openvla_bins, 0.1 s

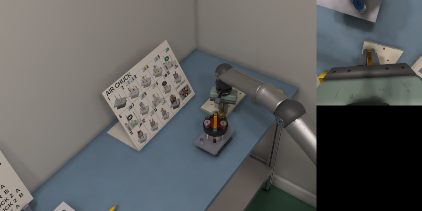R 290 24 1700, 9 71 70, -94 -17 29, 11. Base. Camera 1256, -9 -71 -70

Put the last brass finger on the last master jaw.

128 128 128 128 128 128 0 128 128 128
